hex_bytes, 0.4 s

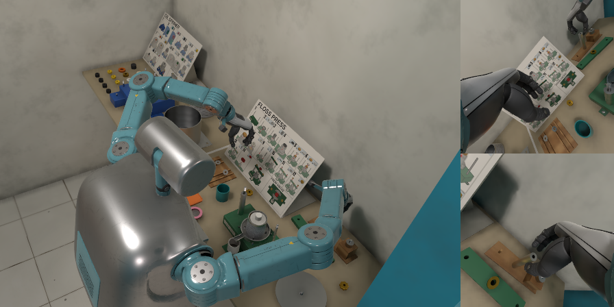R 494 1113 927, -1 100 0, 81 1 58, 38, tips 15 20 124, 24 73 126, 6 73 125. L 130 976 1112, 0 100 -1, -93 0 -37, 34, tips 15 -22 125, 24 -71 125, 6 -71 125. Base. Camera 1264, 7 68 73, 100 -10 0

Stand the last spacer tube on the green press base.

78F87481D7F981A876995800800800800800800800800800800800800800800800A4D800800800800800800800800800800800800
